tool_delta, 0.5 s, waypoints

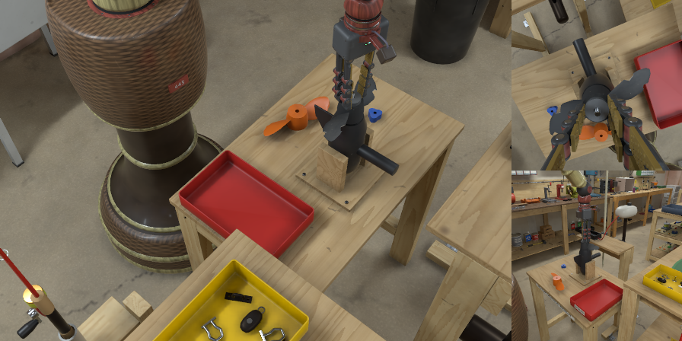R 162 882 832, 0 100 0, -87 0 -50, 34. Camera 1162, -3 81 59, 100 4 0

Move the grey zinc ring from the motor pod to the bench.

R499492455499503498467
